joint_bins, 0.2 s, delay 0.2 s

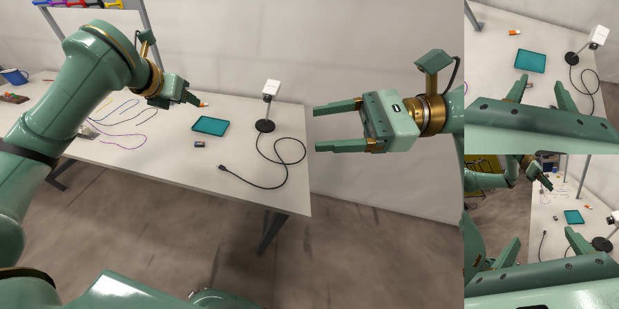R joints 60 33 -20 113 -106 95 -67, 486 -84 1065, 3 93 -38, 99 3 16, 89. L joints 71 54 -33 129 95 -115 -92, 547 254 1042, 71 -12 -69, -10 -99 7, 54. Torso joints 229. Camera 191 21 1261, 65 18 -74, 27 -96 0

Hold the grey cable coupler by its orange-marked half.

126 121 122 132 112 126 141 191 140 120 106 124 129 102 174 125 127
